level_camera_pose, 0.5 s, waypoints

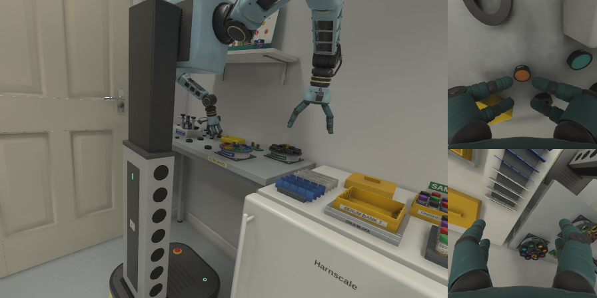R 307 79 761, 4 99 17, -96 -1 28, 112, tips 19 -66 131, 19 66 131, -19 66 131, -19 -66 131. L -23 269 1312, 24 97 11, -40 0 92, 23, tips 19 20 109, 19 -20 109, -19 -20 109, -19 20 109. Base. Camera 1130, 3 25 97, 99 -11 0
R577520440504599517404499528112t500500500i500500500m500500500r500500500 L494567578524597511460500592023t500500500i500500500m500500500r500500500 B500500500

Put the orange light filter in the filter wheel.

L494569577524597511460500592024
